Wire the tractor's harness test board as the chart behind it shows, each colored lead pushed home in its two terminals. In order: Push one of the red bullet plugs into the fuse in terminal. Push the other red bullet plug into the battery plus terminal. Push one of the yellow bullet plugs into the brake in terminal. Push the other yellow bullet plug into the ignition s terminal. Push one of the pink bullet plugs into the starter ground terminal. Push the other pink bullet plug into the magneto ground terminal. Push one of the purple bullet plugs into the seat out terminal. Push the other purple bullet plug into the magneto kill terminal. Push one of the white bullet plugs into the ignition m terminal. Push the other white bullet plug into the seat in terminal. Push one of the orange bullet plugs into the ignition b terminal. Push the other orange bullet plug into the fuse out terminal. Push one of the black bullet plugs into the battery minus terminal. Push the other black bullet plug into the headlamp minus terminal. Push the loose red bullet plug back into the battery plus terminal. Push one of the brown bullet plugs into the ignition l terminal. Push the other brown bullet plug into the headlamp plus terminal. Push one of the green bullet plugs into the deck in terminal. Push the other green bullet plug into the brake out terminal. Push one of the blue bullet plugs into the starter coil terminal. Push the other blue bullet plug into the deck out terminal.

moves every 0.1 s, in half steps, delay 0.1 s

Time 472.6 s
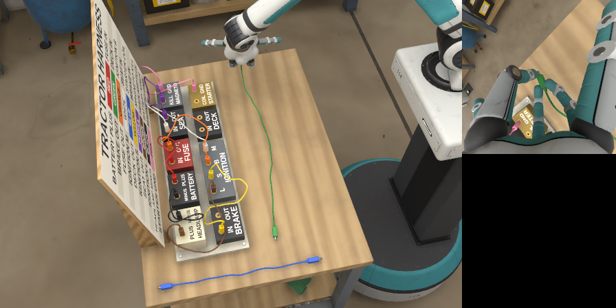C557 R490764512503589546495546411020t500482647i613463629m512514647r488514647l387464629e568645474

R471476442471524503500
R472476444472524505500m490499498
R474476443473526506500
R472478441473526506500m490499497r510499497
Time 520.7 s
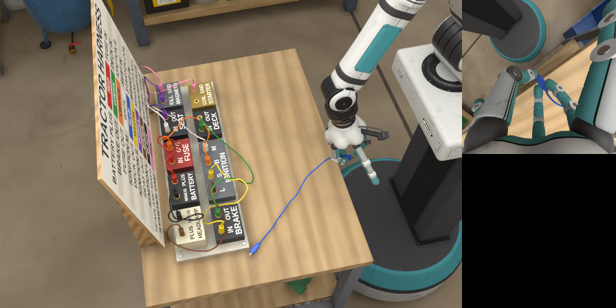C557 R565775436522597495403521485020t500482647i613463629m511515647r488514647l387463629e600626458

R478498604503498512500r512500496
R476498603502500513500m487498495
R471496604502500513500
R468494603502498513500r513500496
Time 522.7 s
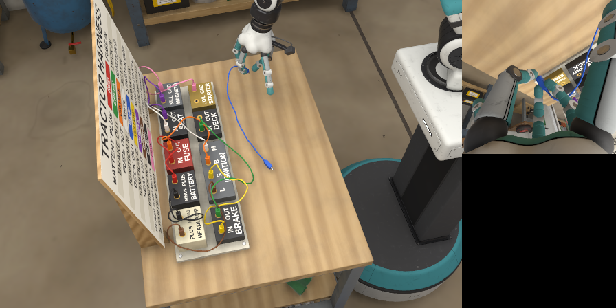C557 R493758496475597493405474483020t500482647i613463629m511514647r489514647l387463629e584634479

R408474471498500516500r516499494
R406478472497500514500m484497493
R406488472497500514500
R412504473498500516500
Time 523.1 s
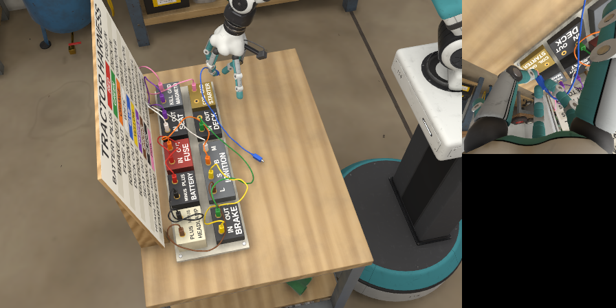C557 R471754490466594492408465483020t500482647i613463629m511514647r489514647l387463629e575640478

R440544483498500516500
R471578493497500514500m484496493
R493582500497500514500r516498494
R501566502497498514500
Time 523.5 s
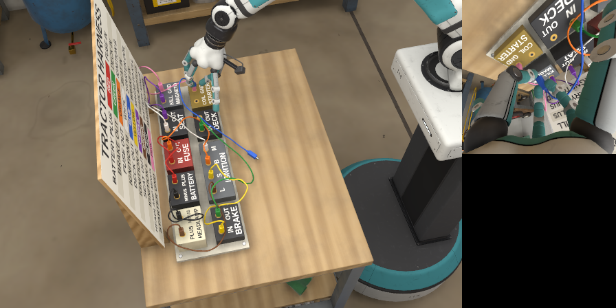C557 R459765486457590491412456484020t500483647i613463629m511514647r489514647l387463629e566648478

R506542501497498514500m483496493r517498494
R504522502499500513500
R504508502501502509500
R504502502
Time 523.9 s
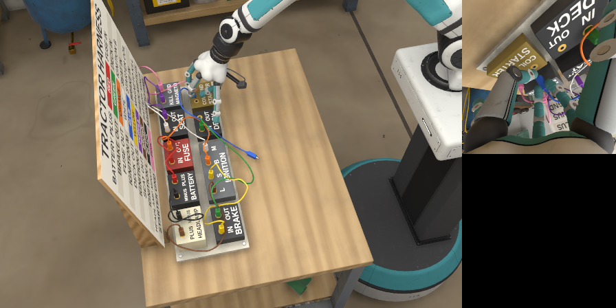C557 R459773486449585490416448484020t500483647i613463629m511515647r489514647l387463629e564650479

R503500501
hold
Rm482496492
Rr518498493
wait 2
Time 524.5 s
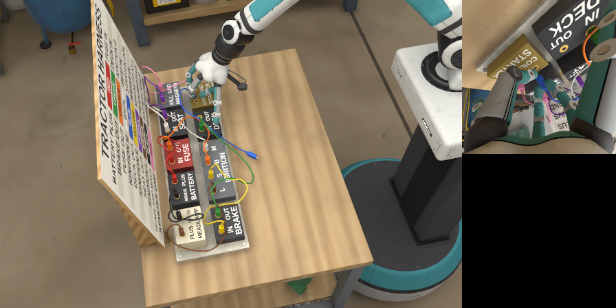C557 R459774486448585490417447484020t500483647i613463629m511515647r489514647l387463629e564650479

hold
R503498498
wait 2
Rm481495492
hold
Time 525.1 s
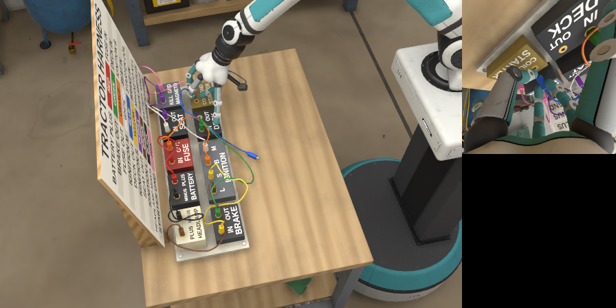C557 R459774486448585490417447484020t500483647i613463629m511515647r489514647l387463629e564650479

R500502500r519498493
R497508499
R497510499m481496491r519498492
R500510500
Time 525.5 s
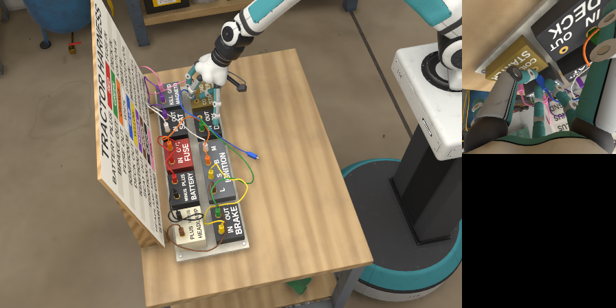C557 R458775486448585490417447484020t500483647i613463629m511514647r489514647l387463629e563651479

R503508501
R503506501
R506504501
R508500502m481496491
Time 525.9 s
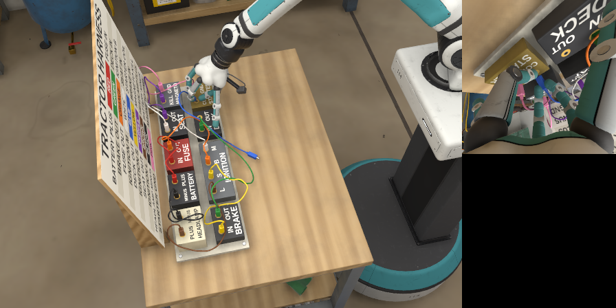C557 R459777486448585490417447484020t500483647i613463629m511515647r489514646l387463629e563652479

R508498502499500496500
R507498500501498487500m480495491
R504498499503498483500r520498492
R506496501504500481500
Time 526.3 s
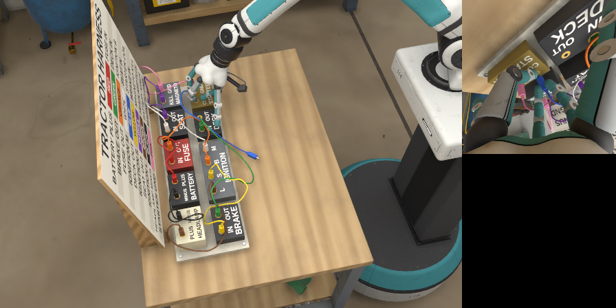C557 R460777486454588491413453483020t500483647i613463629m511515647r489515647l387463629e562652479

R507496503504500473500
R507496503506500469500
R507496503508500468500
R506494501508500468500r520495491
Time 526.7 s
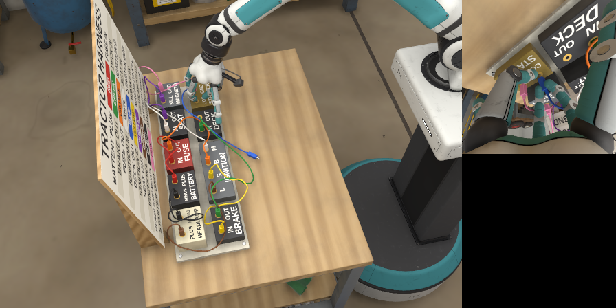C557 R461776486474596495406473481021t500483647i613463629m511515647r489517647l387463629e559655478

R506496501506500469500
R506496501505500475500
R504498499503500486500r521494490
R504500499501500494500m480495491r521493490
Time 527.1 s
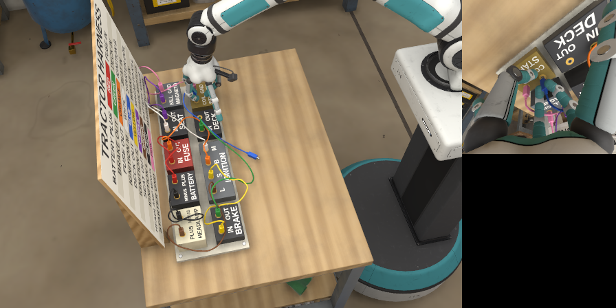C557 R462775487491600498402490481021t500483647i613463629m511514647r489517648l387463629e555661477

hold
R502500499r521492489
Rm479495490
R502502499r521491489
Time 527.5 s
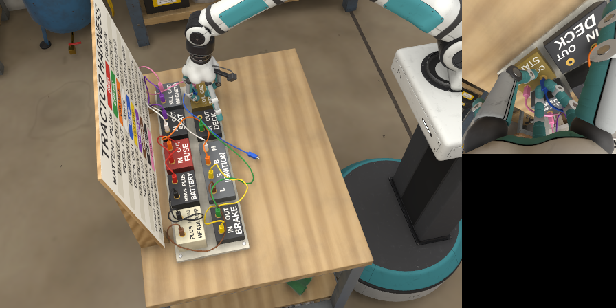C557 R462775487491600499402491481021t500483647i613463629m511514647r489517648l387463629e555661477

R502504499
Rr521490488
R503506501
Rr521490488
R503506501r521490488
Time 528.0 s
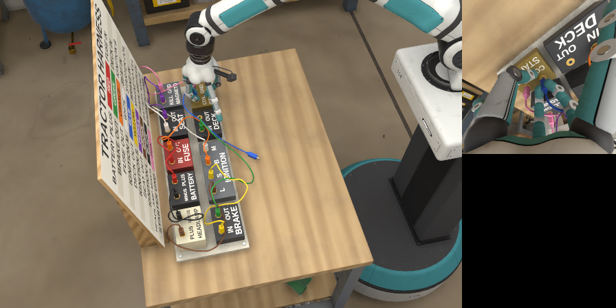C557 R462775487491600499402491481020t500483647i613463629m511514646r489516647l387463629e555661477

R503508501r521490488
Rr521489488
R504508499
R504508499m478497491
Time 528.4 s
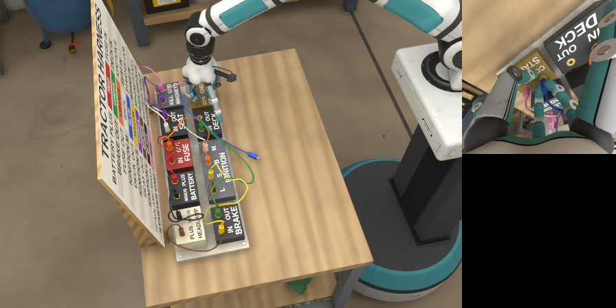C557 R462776487491600499402491481019t500483647i613463629m511513646r489515647l387463629e555661477

Rr521490488
hold
Rm478498492
hold
R503508501m478499492
R502510499r522491488
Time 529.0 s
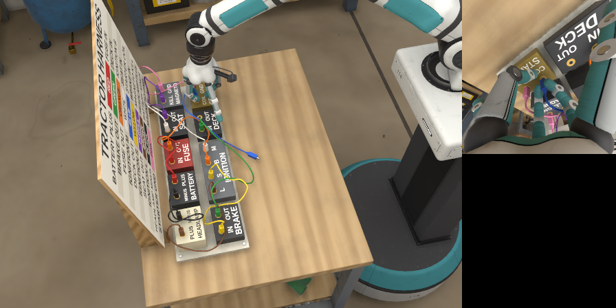C557 R462776487491600499402491481019t500483647i613463629m511512646r489514647l387463629e555662477

R502512499m478500492
R503514501
R504514499
R504516499m477501492
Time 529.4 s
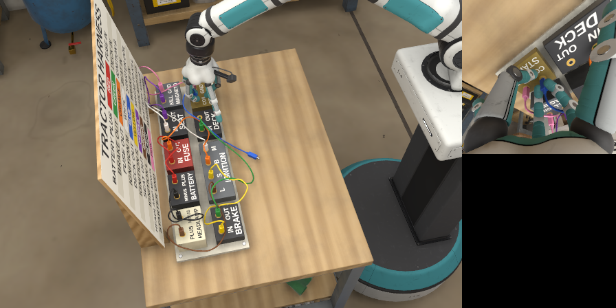C557 R462776487491600499402490481018t500483647i613463629m511512646r489514646l387463629e554662477

R504516499m477502493
R504518499
Rm477502493r523492489
R506510501m477503493
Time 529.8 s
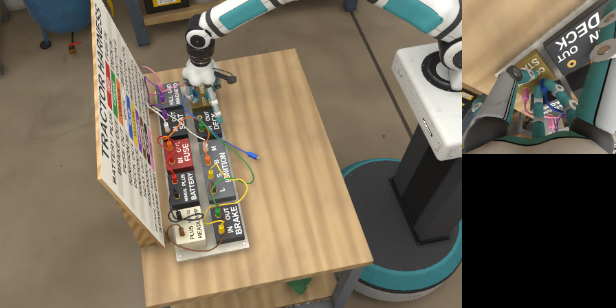C557 R462777487491600499402491481018t500483647i613463629m511512646r489513646l387463629e554662477

R506512501
Rm477503493
Rm477504493
Rr523493489
hold
Rm476504493
Rm476505493
R504510499
R504502499r523494489
R504496499r523494488
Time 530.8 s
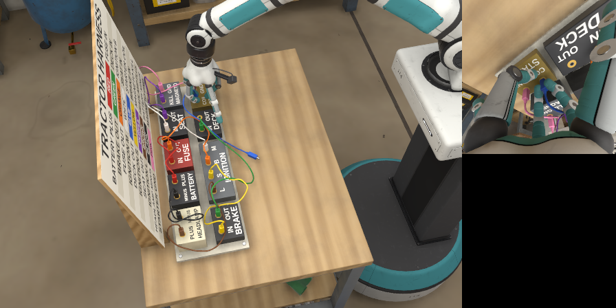C557 R462777487491600499402491481019t500483647i613463629m511513647r489514647l387463629e554662477

R504494499m476505493
R503492501m476505492
Rr524492487
Rm476503491
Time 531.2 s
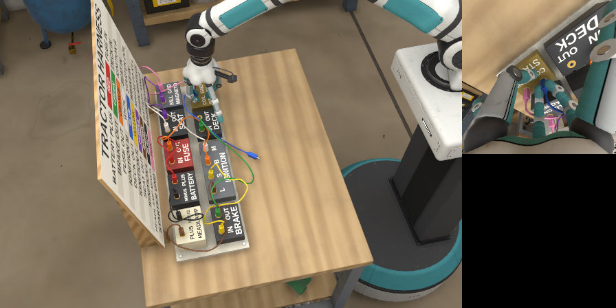C557 R462777487492600498402492481022t500483647i613463629m511516648r489516648l387463629e555662477

Rr524491486
Rm476502490r524490486
R503496501t500498500m477503490r523491486
R511502502t500495499m479505490r521495486
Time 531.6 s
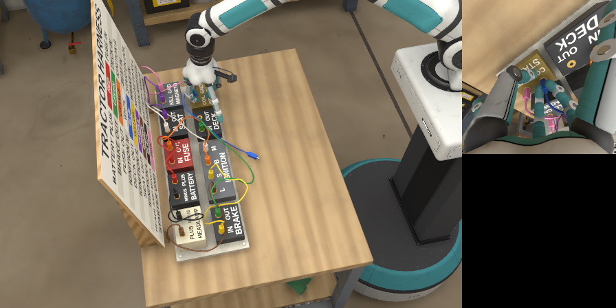C557 R462777487492600498402491481023t500482647i613463629m511518647r489516647l387463629e555662477

R517508503t500491500m482508491r518498487
R517506503t500489500m485510491r515503488
R514504503t500489500m488511492r512506490
R512502504t500489500m492511494r508509493
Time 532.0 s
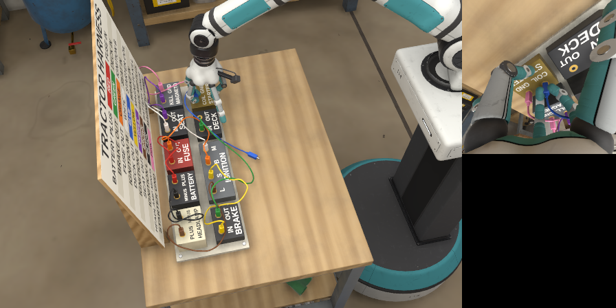C557 R465778487491600498402491480040t500471647i613463629m510531644r490520642l387463629e556660477

R511500505t500491500m495508496r505511496
R511498505m497504497r504512498
R509498503m498500499r500509501
R509498503m498497500r498508503
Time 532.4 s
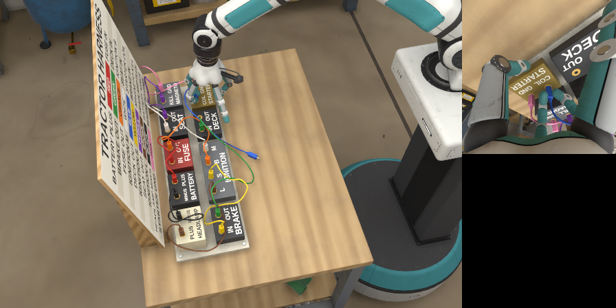C557 R467778488492600498402492480059t500462647i613463629m512541643r491530640l387463629e556659477

R509498503m499495501r496507504
R509500503m499493501r495506504
R508502502m500492501r494505504
R508502502m500492501r494502503
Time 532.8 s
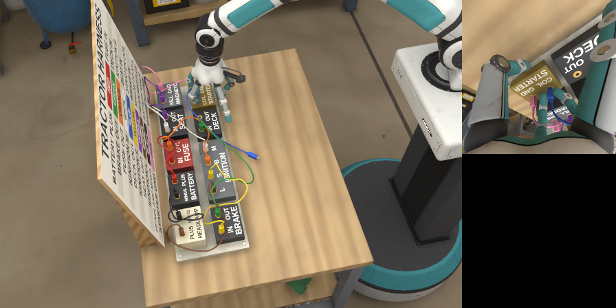C557 R468779488491600498402491481062t500462647i613463629m513537644r485537644l387463629e557658477

Rm501494501r494500503
Rm507497502r494497502
R503498501m508498501r495496501
R504494499m507499501r497495500
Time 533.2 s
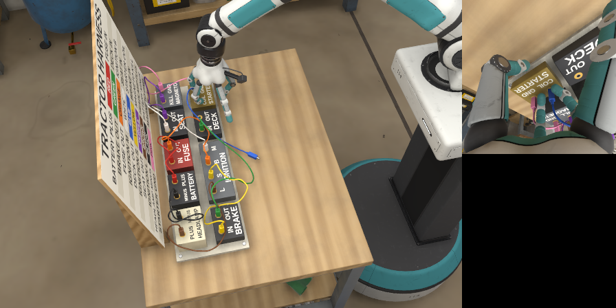C557 R469779488492600498402491481061t500462647i613463629m519531646r478535647l387463629e557658477

R506486501r498496500
R506474501r499496500
R506470501r500498500
Rr501499499
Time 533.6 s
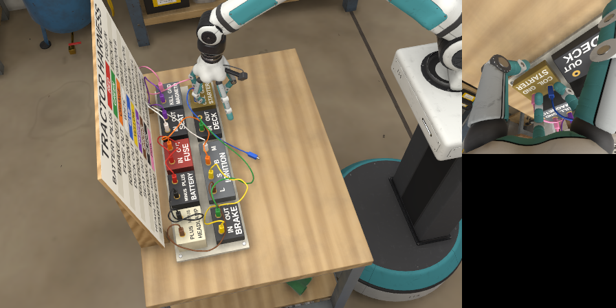C557 R470774488491600498402491481060t500462647i613463629m522530646r476531647l387463629e559655477

R501494502
hold
hold
R503478498502508492500t500503500m499498500r501499500
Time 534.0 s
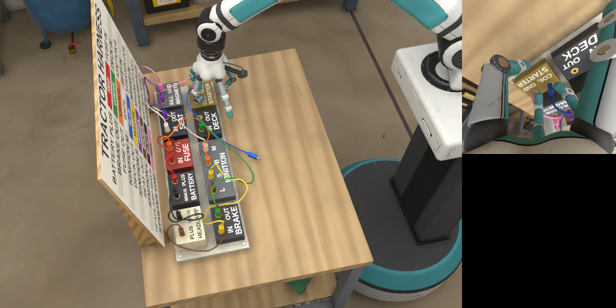C557 R470774488492600498402491481060t500462647i613463629m522530646r477531646l387463629e559655477

R504454495502516484500t500505500m497496500r503496500
R505432487502520482500t500505500r505493500
R513424477501522480500t500505500m497496500r503497500
R524434457501522480500t500505500m497496500r503497500
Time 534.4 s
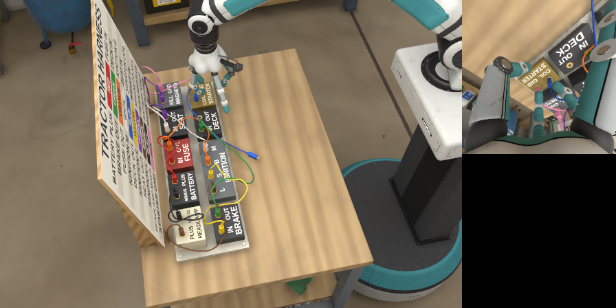C557 R471761485505600500400505495049t500467647i613463629m519527646r481526646l387463629e560654475

R533454439500520478500t500505500m497496500r503497500
R540480427500520478500t500508497i498501502m496495498r504494498l502500502
R542504426498520479500t500501500i500501500m500499500r500499500l501500500
R542520426497520478500t500501500m499499500r500499500
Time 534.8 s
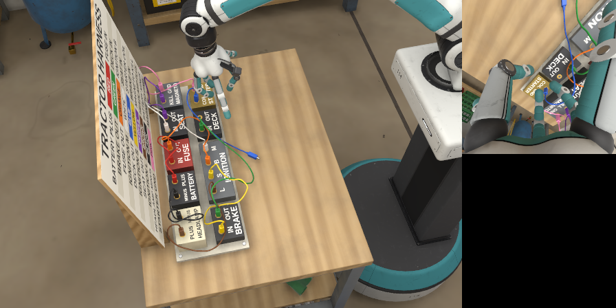C557 R480756470520598498403520511037t500474645i612464630m516522646r484522645l387463629e561653469

R541528429495522479500t500508497i497501503m495494498r504494498l502501502
R542534430494522480500t500499501i501499499m500500501r500500501l496499496
R542538433494520480500t500497501l496499496
R542544438494520480500
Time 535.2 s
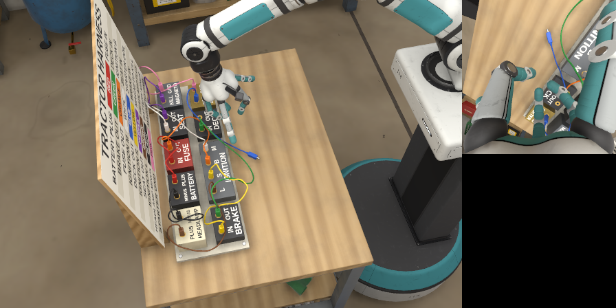C557 R489763454534594491410535525036t500474646i612464630m515521646r484521646l390464632e558657464

R538548443494520480500l496499496
R535550455492522481500l496499496
R529548468490520482500
R520538484492516484500
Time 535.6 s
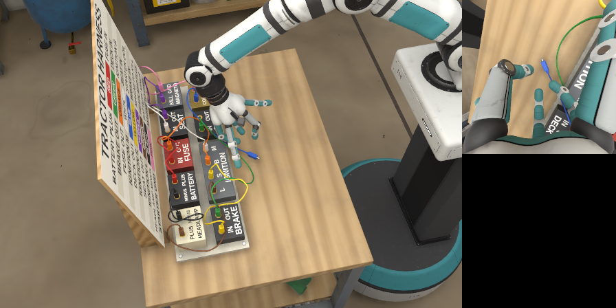C557 R497775443546586479422551537039t500472647i613463629m516522647r484522647l389464631e553663462

R510524493493512490500
R504510499497508495500
R503502501
hold
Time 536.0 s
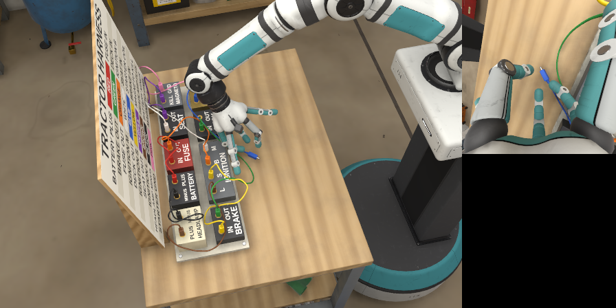C557 R498778442548584475426555540040t500472647i613463629m516522647r484522647l389464631e551667463

hold
hold
R512504497498500497500
R519510492496502493500
R514520493496502493500
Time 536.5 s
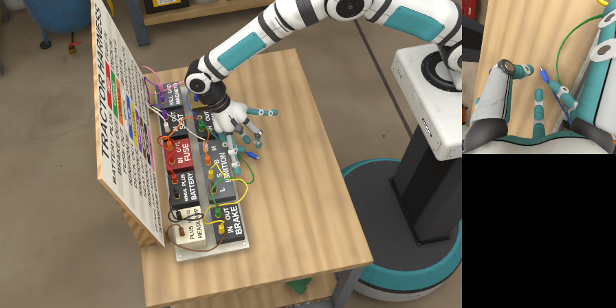C557 R499779441550583473427556539040t500472647i613463629m516522647r484522647l389464631e551667463

R508528497498502497500
R504528499
R503524501
R503516501
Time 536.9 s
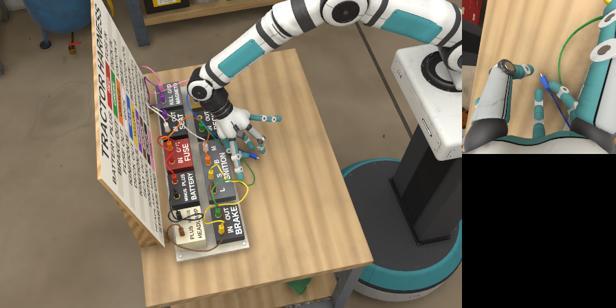C557 R501784440551581472429559539039t500472647i613463629m516522647r484522647l389464631e549671463

R501510502
R501506502m501502500
hold
hold
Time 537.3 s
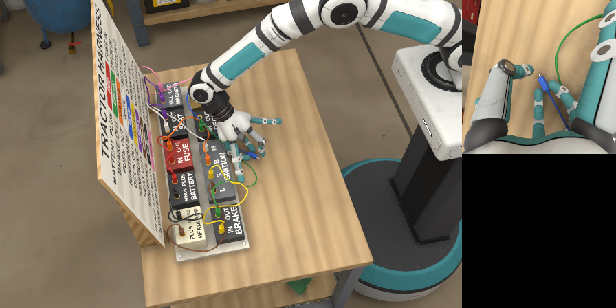C557 R501786440551582472429558539037t500472647i613463629m515520646r484521646l389464631e549672463

R500504500t500502500m499500500r501500500l498499498
R500506500t500505500m497497500r503497500
R501508502
R501508502t500505500m498498501
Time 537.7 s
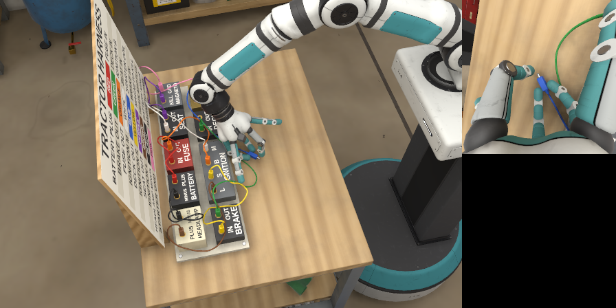C557 R501787440550582472429558540029t500476647i613463629m513517646r486517645l389464631e548672463

Rt500505500m498499501r503499501
Rt500503499i499500501m499500500r502501501
Rt500512493i496501503m493493495r507494496l501500500
Rt500520488i494502505m488487490r512488491l504501503
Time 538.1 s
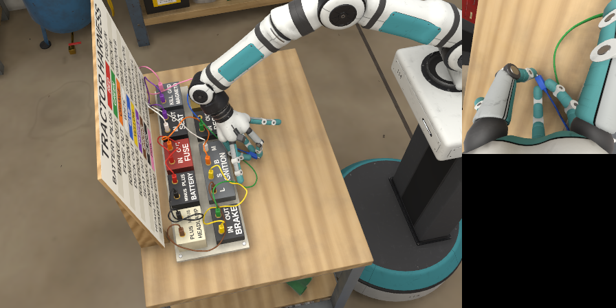C557 R500788440551582472429558540021t500482645i612463629m512513645r487514645l389464631e548673463

Ri494502505l506502505
R503498501t500509495i494502505m490491493l505502504
Rt500499502i494502505m491496497r509497497l505502504
Rt500493506i494502504m494501500r506502500l505501503
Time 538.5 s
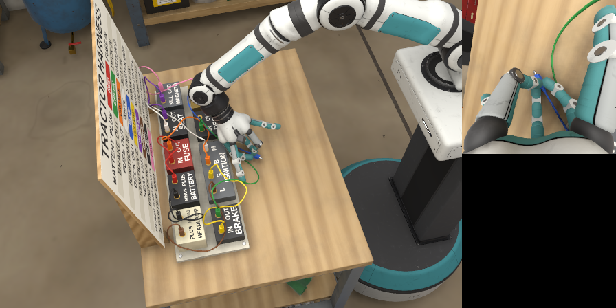C557 R501788440551581472429558539004t500496637i604466636m511506643r488507643l400468640e548673463

Rt500491506i494502504m495503500r504503501l502501501
Rt500492505i494502504m495503500r504503501
Rt500495503i494502504m496503501r504503501l501500500
Rt500492504i512496491m501508502r500506502l488496491
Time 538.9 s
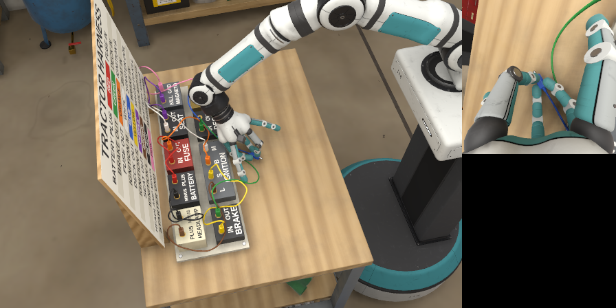C557 R501788440551581472429558539013t500488643i598468640m512509645r487511645l402468641e548673463

Rm501508502r501507502
Ri514496490m500509502r501507502l489496491
Rt500500501m499506502r502506502l493498494
R501498502t500503499i501500499m496501500r503501500l497499497
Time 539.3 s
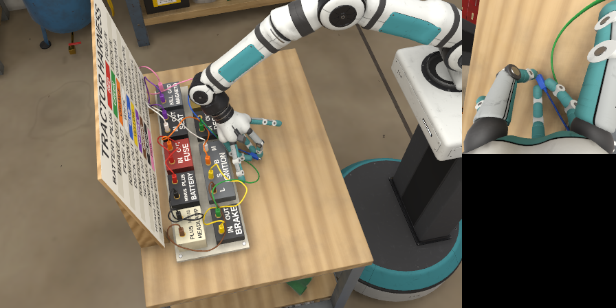C557 R501787440551581472429559539021t500481646i612463630m513513646r487513646l390464632e548673463

R501494502t500509496i496501503m494496497r506496497l502501502
R501488502t500514492i494502505m490490493r509491493l506502505
R501480502t500510494i494502505m491491494r509491494l506502505
R503474501t500493504i504499497m498504502r502503502l496499496
